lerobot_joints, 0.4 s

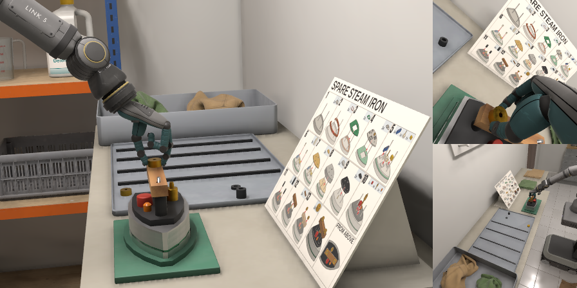R joints -32 12 -25 118 -27 19 48, 507 43 149, -1 1 -100, 97 -25 -1, 10, tips 12 24 104, 14 55 106, 5 38 53. Torso joints 538. Base. Camera 453 -1154 467, 14 96 -24, 99 -15 -4
{"j1.pos": -32.1, "j2.pos": 12.4, "j3.pos": -24.6, "j4.pos": 117.9, "j5.pos": -27.1, "j6.pos": 18.9, "j7.pos": 47.7, "grip.pos": 13, "thumb_x.pos": 11.8, "thumb_y.pos": 23.6, "thumb_z.pos": 103.9, "index_x.pos": 13.8, "index_y.pos": 54.9, "index_z.pos": 105.7, "middle_x.pos": 5.3, "middle_y.pos": 37.8, "middle_z.pos": 53.0, "t1.pos": 537.9, "forward.pos": 0.0, "left.pos": 0.0, "turn_left.pos": 0.0}

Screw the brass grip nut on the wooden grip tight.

{"j1.pos": -47.6, "j2.pos": 25.5, "j3.pos": -34.9, "j4.pos": 103.4, "j5.pos": -28.5, "j6.pos": 48.6, "j7.pos": 93.0, "grip.pos": 0, "thumb_x.pos": 16.1, "thumb_y.pos": 35.4, "thumb_z.pos": 100.9, "index_x.pos": 15.4, "index_y.pos": 40.6, "index_z.pos": 101.4, "middle_x.pos": 5.3, "middle_y.pos": 37.8, "middle_z.pos": 52.9, "t1.pos": 537.8, "forward.pos": 0.0, "left.pos": 0.1, "turn_left.pos": 0.0}
